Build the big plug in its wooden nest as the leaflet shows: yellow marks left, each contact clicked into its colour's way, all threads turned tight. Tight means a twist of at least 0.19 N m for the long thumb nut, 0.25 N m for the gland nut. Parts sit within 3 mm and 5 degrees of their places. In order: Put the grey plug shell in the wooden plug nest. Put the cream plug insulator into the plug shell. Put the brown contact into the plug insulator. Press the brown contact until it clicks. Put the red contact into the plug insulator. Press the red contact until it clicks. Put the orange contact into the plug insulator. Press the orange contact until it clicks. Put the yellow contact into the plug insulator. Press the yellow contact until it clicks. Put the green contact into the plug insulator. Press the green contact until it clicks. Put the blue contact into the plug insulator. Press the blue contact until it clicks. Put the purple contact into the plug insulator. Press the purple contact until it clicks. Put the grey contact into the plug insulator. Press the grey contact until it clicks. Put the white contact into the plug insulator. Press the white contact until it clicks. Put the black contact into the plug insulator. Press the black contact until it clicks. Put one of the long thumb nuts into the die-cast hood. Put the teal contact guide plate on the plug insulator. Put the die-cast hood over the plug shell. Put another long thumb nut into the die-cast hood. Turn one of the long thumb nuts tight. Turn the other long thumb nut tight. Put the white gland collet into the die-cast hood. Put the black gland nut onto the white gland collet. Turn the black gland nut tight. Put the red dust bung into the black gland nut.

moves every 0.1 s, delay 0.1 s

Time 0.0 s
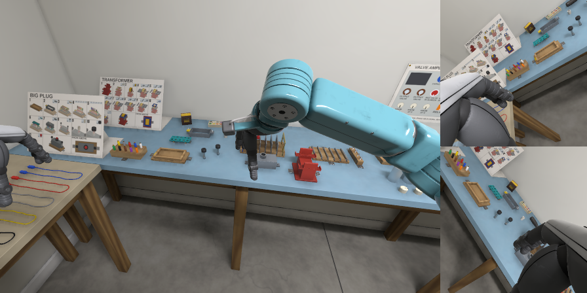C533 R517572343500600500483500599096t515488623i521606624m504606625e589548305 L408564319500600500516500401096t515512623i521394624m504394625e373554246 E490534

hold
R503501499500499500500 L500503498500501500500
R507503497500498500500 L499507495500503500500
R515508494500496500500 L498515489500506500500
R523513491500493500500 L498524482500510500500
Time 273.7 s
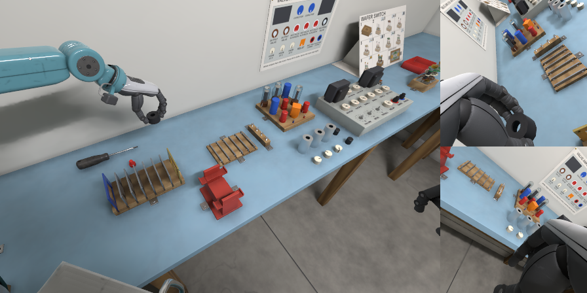C548 R604594286500600501474499597018t515524624i515570625m507543574e633537195 L451594365500600500429500429031t515477624i524430625m506430625e388533295 E515548

hold
hold
B500501502
B499502509
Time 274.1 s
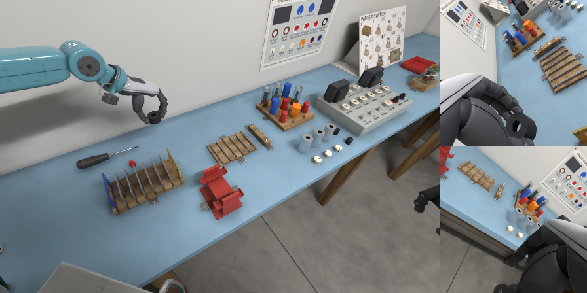C548 R604594286500600501474499597018t515524624i515570625m507543574e633537195 L451594365500600500429500429031t515477625i524430625m506430625e387533295 E515548

B497504518
B496506527
B495508536
B494509544
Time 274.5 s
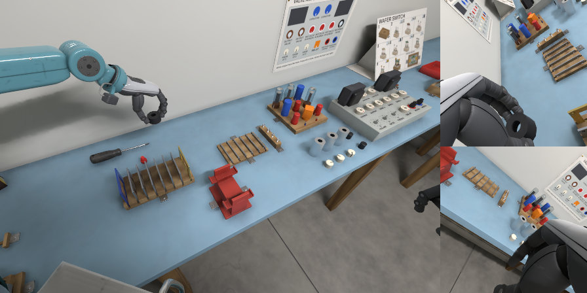C548 R604594286500600501474499597018t515524624i515570625m507543574e633537195 L451594365500600500429500429031t515477625i524430625m506430625e387533295 E515548

B493511551
B492513558
L499500500 B491514565
B491514570
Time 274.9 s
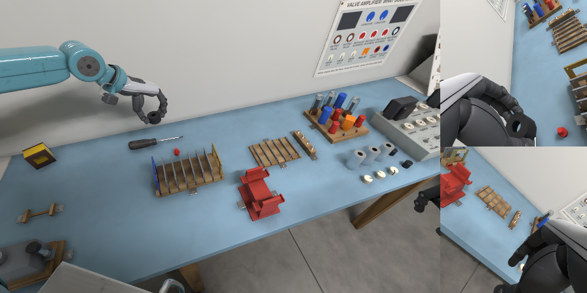C548 R604594286500600501474499597018t515524624i515570625m507543574e633537195 L451594365500600500429500429031t515477625i524430625m506430625e387533295 E515548

B490515573
B489516576
B489517578
B489517579
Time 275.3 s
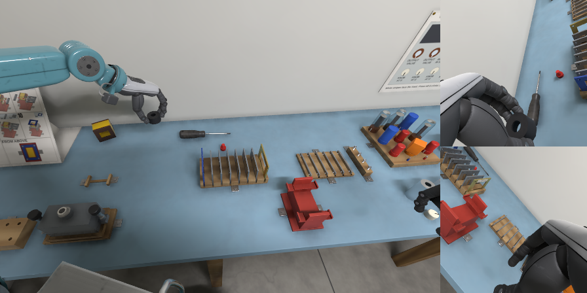C548 R604594286500600501474499597018t515524624i515570625m507543574e633537195 L451594365500600500429500429031t515477625i524430625m506430625e387533295 E515548

B489516579
B489516578
B489516575
B490515572
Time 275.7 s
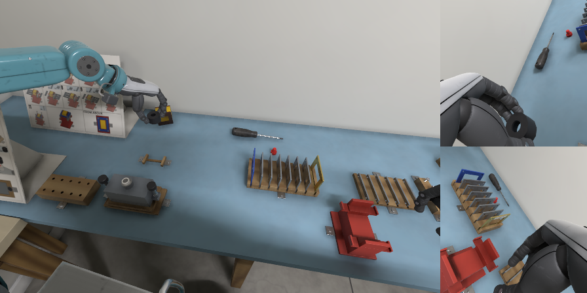C548 R604594286500600500474500597018t515524624i515570625m507543574e633537195 L451594365500600500429500429031t515477625i524430625m506430625e387533295 E515548

B491514567
B491513561
B492512555
B494510548
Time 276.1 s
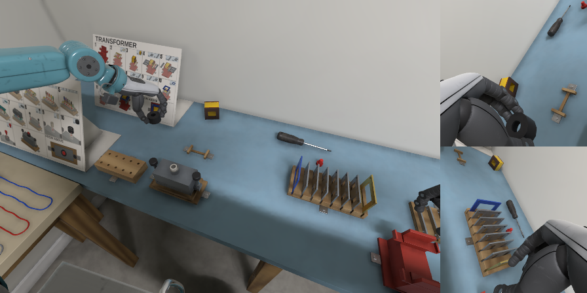C548 R604594286500600500474499597018t515524624i515570625m507543574e633537195 L451594365500600500429500429031t515477625i524430625m506430625e388533295 E515548

L500500500500500501500 B495508540
B496507532
B497505523
B498503514
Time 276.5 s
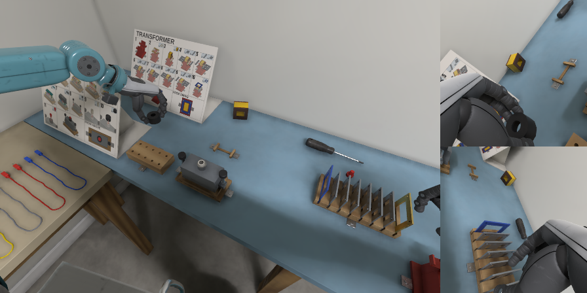C548 R604594286500600501474499597018t515524624i515570625m507543574e633537195 L451594365499600500429500429031t515477625i524430625m506430625e388532295 E515548

hold
hold
Lt500492498
hold
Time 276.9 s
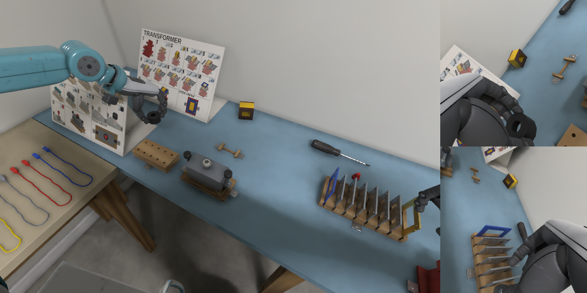C548 R604594286500600501474499597018t515524624i515570625m507543574e633537195 L451594365499600500429499429031t515477625i524430625m506430625e387532295 E515548

hold
L504501497500499500500
L509503494500497500500
L517506489500494500500
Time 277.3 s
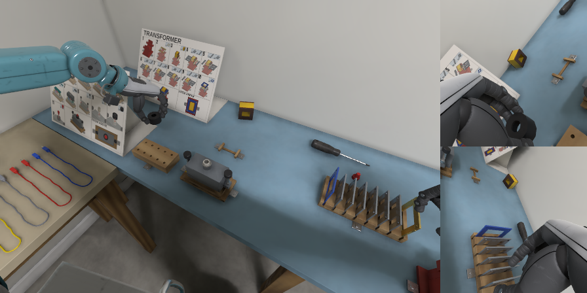C548 R604594286500600501474499597018t515524624i515570625m507543574e633537195 L453595363499600500431499428031t515477624i524430625m506430625e388532295 E515548

L525509483500492500500
L532511478500489500500
L536513475500487499500t500490498i499506499m500504499
L538514474500487499500t500489498m500505499
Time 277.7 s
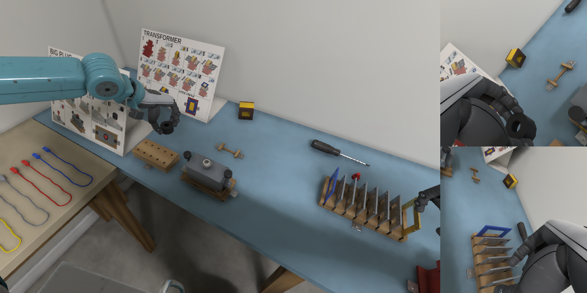C548 R604594286500600501474499597018t515524624i515570625m507543574e633537195 L466599355499600500442499418031t515477624i524430625m506430625e391533299 E515548

L539513474500487499500t501488498
L539513474500486499500e528506522
L538513474500486500500i499507499m500505498e534506524
L534512477500488500500e533509521
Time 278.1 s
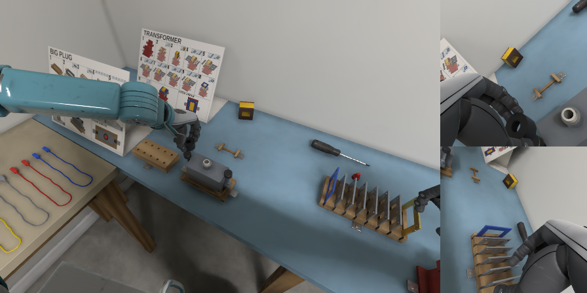C548 R604594286500600501474499597018t515524624i515570625m507543574e633537195 L482605343500600500459500409031t515476624i524430626m506430625e403536308 E515548

L528511481500490499500e531508517
L517510488500493499500e521508510
L508510494
L502506498t501490498i499506499m500504499
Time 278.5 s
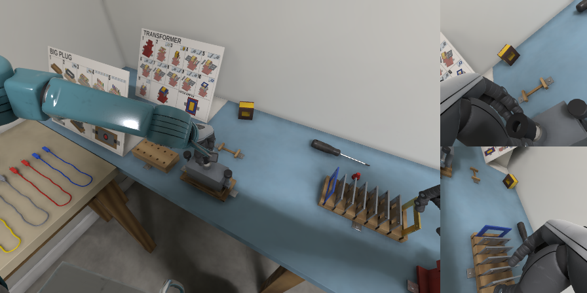C548 R604594286500600501474499597018t515524624i515570625m507543574e633537195 L491610338500600500469500405031t515477624i524431626m506431625e412540313 E515548

Lt501492499i499505499m500503499
hold
hold
L501501501499499500500t501491498
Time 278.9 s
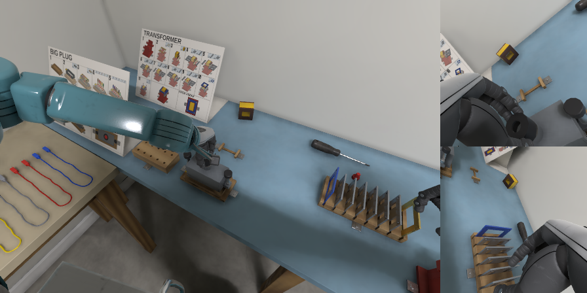C548 R604595286500600501474499597018t515524624i515570625m507543574e633537195 L490610337500600500469500405031t515477625i523430626m506430625e412540313 E515548

L501503503497499500500
L501504504495500499500
L501504504494500499500
L501504504495500500500
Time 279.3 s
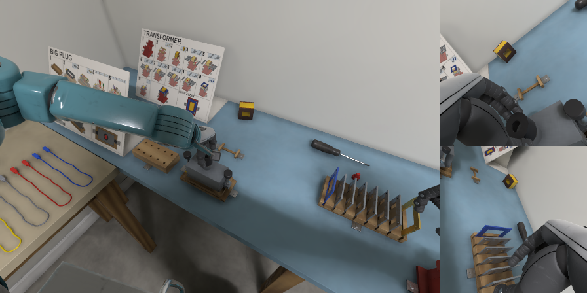C548 R604594286500600501474499597018t515524624i515570625m507543574e633537195 L491612339501600494470494405031t515477624i523430626m506430625e413540313 E515548

L501504503494500501500
L501503503494500501500
L501502502496500501500
L501503500
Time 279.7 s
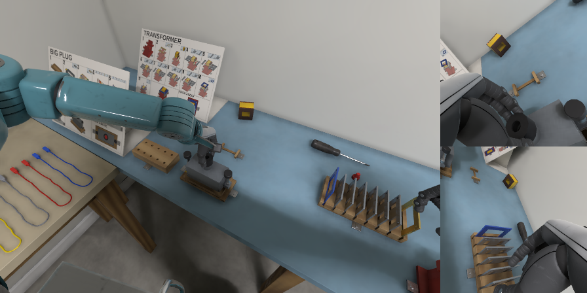C548 R604594286500600501474499597018t515524624i515570625m507543574e633537195 L491613340500599486470487406031t515477624i523430626m506430625e414540313 E515548

L500502499
L499501498
L499501498502500499500
L499501498505500498500
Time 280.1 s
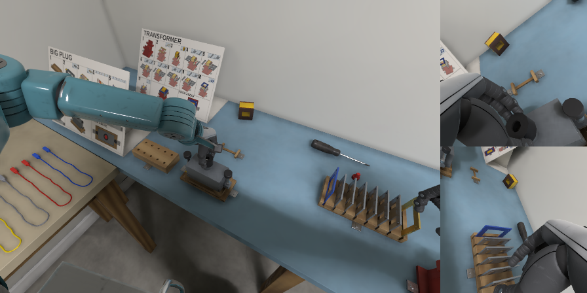C548 R604594286500600501474499597018t515524624i515570625m507543574e633537195 L491614339500599487470488406031t515477624i523430626m506430625e414541313 E515548

L499501498506500498500
L499501497507500498500
L499502498506500498500
L500501499505500498500
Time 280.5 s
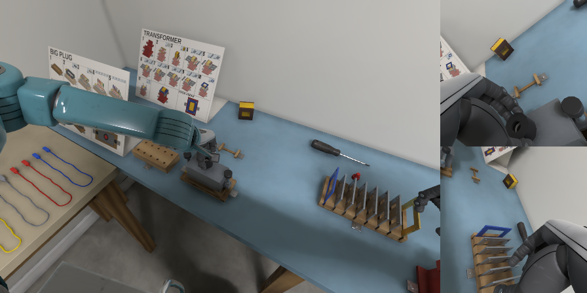C548 R604594286500600501474499597018t515524624i515570625m507543574e633537195 L491615338503600496469498405031t515477624i523430626m507430625e412543312 E515548

L500502499503500499500e500500500
L500503500
hold
hold
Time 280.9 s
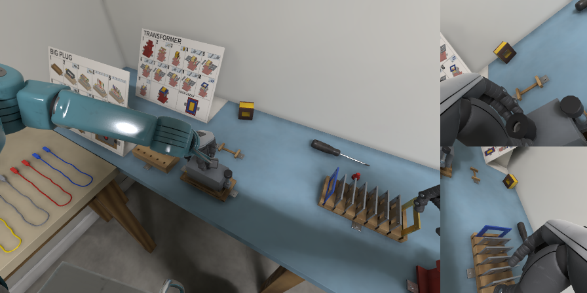C548 R604594286500600501474499597018t515524624i515570625m507543574e633537195 L491615338504600499469501405031t515477624i523431626m506431625e412543312 E515548

L500501500500503502500t501488498i499506498m500505499
L500501499501509504500t501483496i499509498m500507498
L500501499501524504500
L499501499500540502500t501482496i499510498m500507498e485486493
L499502499499544500500
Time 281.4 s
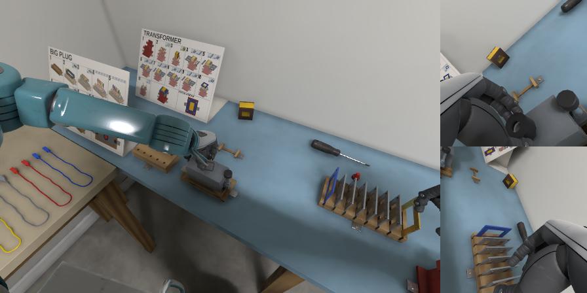C548 R604595286500600501474499597018t515524624i515570625m507543574e633537195 L491615338499600500447500416030t515476624i523430626m507431625e408539311 E515548

L499502499499541500500
L499502499500536500500e506473502
L499501499500528500500
L499501500500522500500e511486504
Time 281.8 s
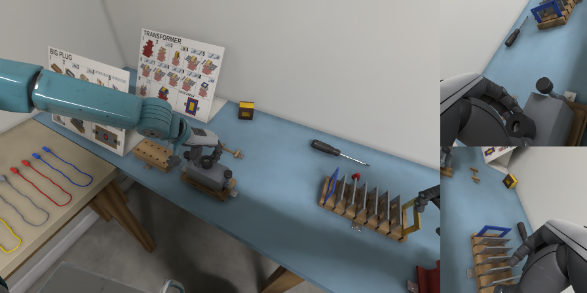C548 R604595286500600501474499597018t515524624i515570625m507543574e633537195 L491615338500600500409500458030t515476624i523430626m507430625e410529311 E515548

L500502501500521500500e500509501
L500501500500521500500
L499501500499519500500e495527499
L500501500499517501500
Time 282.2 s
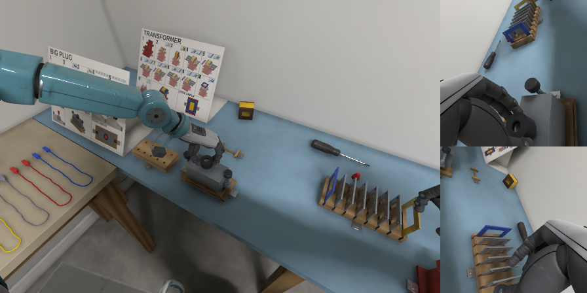C548 R604594286500600501474499597018t515524624i515570625m507543574e633537195 L491615338500600501401500487030t516476624i523430626m507431625e409535311 E515548

L499501500500515501500t500485497e499521499
L500501500500514500500t500483495m500508497
L499501500500514500500t500485496m500507497e502516500
L499501500500514500500t500483495
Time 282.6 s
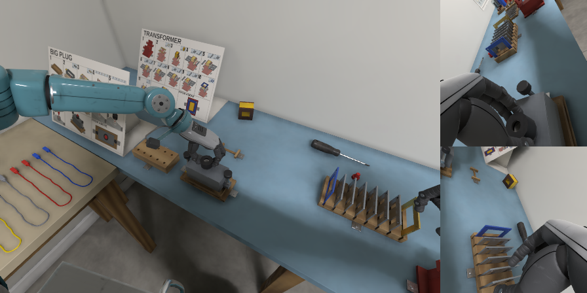C548 R604595286500600501474499597018t515524624i515570625m507543574e633537195 L491615339500600500400500509030t516476624i523430626m507431625e409543311 E515548

L500501500500513500500t500485497m500507498
L500501500500514500500t500483496
L500501500500515500500t500485496i499509497
L500501500500516500500t500483496i499510497
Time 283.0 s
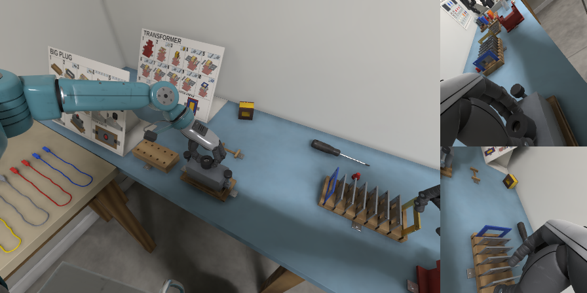C548 R604594286500600501474499597018t515524624i515570625m507543574e633537195 L491615338500600500404500529030t515476624i523430626m507431625e412546312 E515548

L499501500500516500500t501483496m499508498
L499501500500517500500t501485497i499509498m499507498
L500501500500517501500t501483496i499510498m500508498
L500501500501520501500
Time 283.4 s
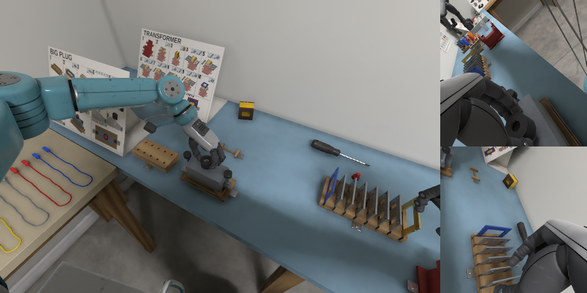C548 R604594286500600501474499597018t515524624i515570625m507543574e633537195 L491615338501600500414501552030t515476624i523430625m506431625e418548314 E515548

L500501501501532500500e530501509
L500501501500540500500
L500500500500488500500
hold
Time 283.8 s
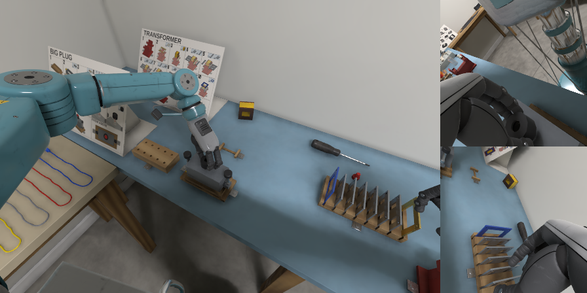C548 R604594286500600501474499597018t515524624i515570625m507543574e632537195 L491615338500600500441500581030t515476624i524431625m507431625e424549316 E515548

hold
hold
hold
L500500500500502501500t503485496i499509498m499507497
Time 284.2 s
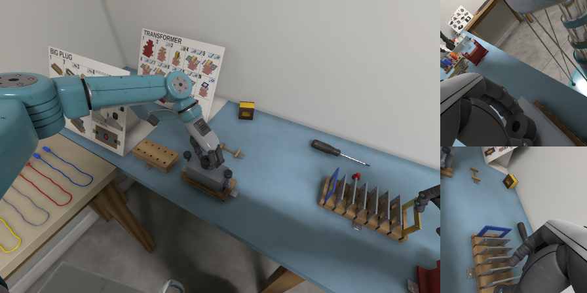C548 R604594286500600501474499597018t515524624i515570625m507543574e633537195 L491615338500600500423500564030t514476624i524431625m507431625e420549315 E515548

L501500500499508501500t503483496m499508497
L501500501500522501500t503488498i499507499m499505498
L501500500500537500500i499507498
L500500500500544500500t501487497i499508498m500505498e544499507
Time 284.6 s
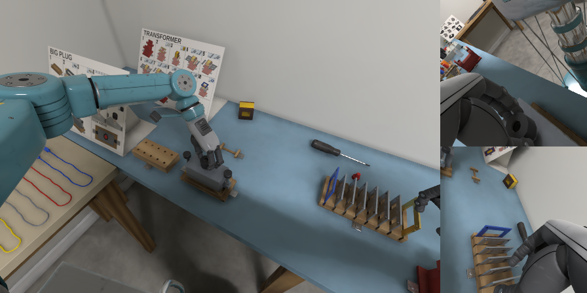C548 R604594286500600501474499597018t515524624i515570625m507543574e633537195 L491615338500600500447500585031t516477625i524430626m506431625e430550317 E515548

L500500500500543500500t500487497
L500500500500533500500t500485496i499509498m500506498
L500500500500522500500
L500500500500516500500t499484496
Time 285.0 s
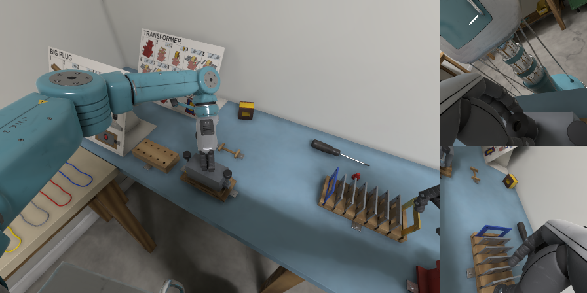C548 R604594286500600501474499597018t515524624i515570625m507543574e633537195 L491615338500600500490500600030t516476624i524430625m506431625e443550318 E515548

L500500500500515501500
L500500500501515501500t499488497i499508498m500505498
L501500500501514500500
L500500501500509500500
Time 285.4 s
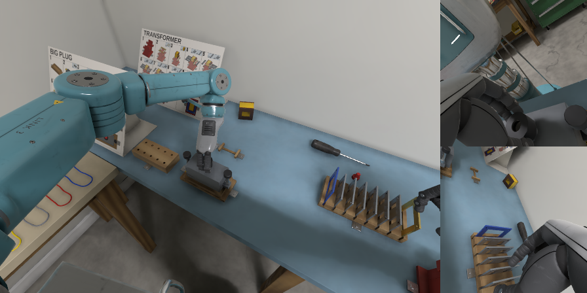C548 R604594286500600501474499597018t515524624i515570625m507543574e633537195 L491615338499600501513499599030t515476624i524430625m506431625e448549318 E515548

Lt500488498
Lt500486497i499509498m500506498
L500500500
Lt501485497i499510498m500507498
Lt500488498i499507499m500505499
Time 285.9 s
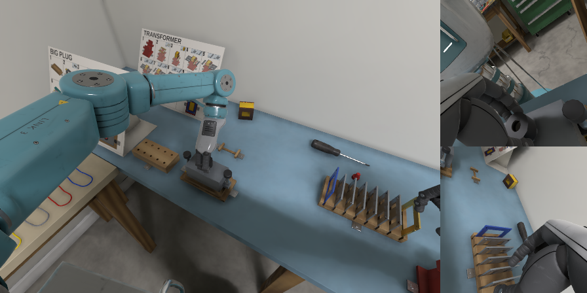C548 R604594286500600501474499597018t515524624i515570625m507543574e633537195 L491615338499600500518500598030t515476624i524430625m506431625e449549318 E515548

L500499500500499500500t500496500i500502500m500502500
L500499500500495500500t500501500i500499500m500499500
L500500500500478499500t500501500i500499500m500499500e484498502
L500500500500461499500t500502499i500498499m500498499
L499500500500452500500t500502500i500498500m500498500
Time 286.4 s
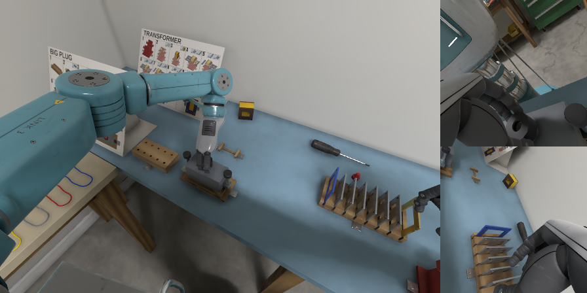C548 R604595286500600501474499597018t515524624i515570625m507543574e633537195 L491615339500600501496499600034t515478625i524429626m506429625e442549318 E515548

L499500500500450500500t500503500i500496500m500497500e452500496
L500500500500450500500
L500499500500450499500i500498500
L499500499500450499500m500499500e453494487
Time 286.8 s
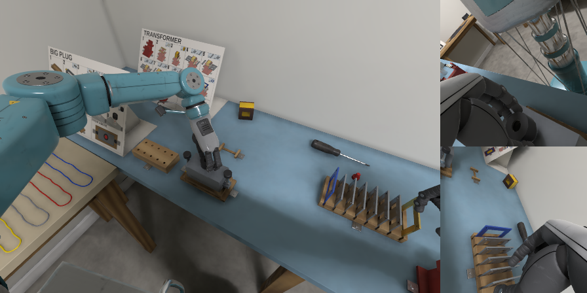C548 R604595286500600501474499597018t515524624i515570625m507543574e633537195 L491615339498600501430498572040t515481625i524425626m506426625e422549315 E515548

L499500500500450499500
L500500500500455499500
L501500499500460499500e481480493
L500500499500464500500
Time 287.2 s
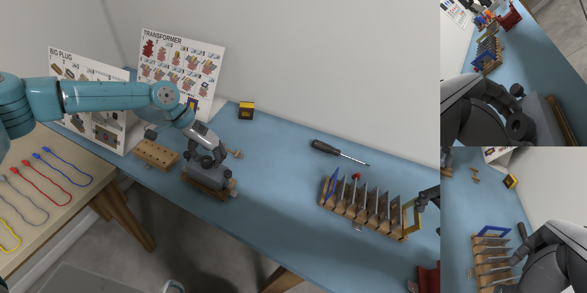C548 R604594286500600501474499597018t515524624i515570625m507543574e633537195 L491615339499600500401499510041t515481625i524425626m506426625e408543311 E515548

L500499499500467500500
L500500499499469499500e491498495
L501500499499469499500e490518493
L500501500500464500500e491532492
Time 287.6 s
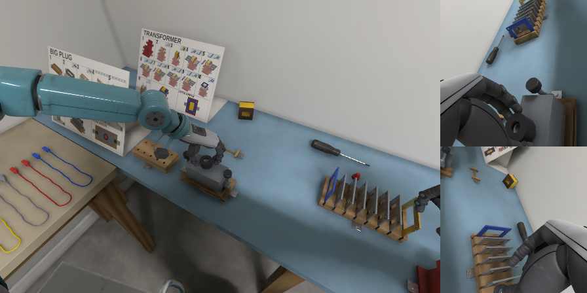C548 R604594286500600501474499597018t515524624i515570625m507543574e633537195 L491615338499600499407499463041t515481625i524425626m506426625e404541309 E515548

L500500501501458500500
L500499502501454500500
L501498502501451500500
L501500501501450500500
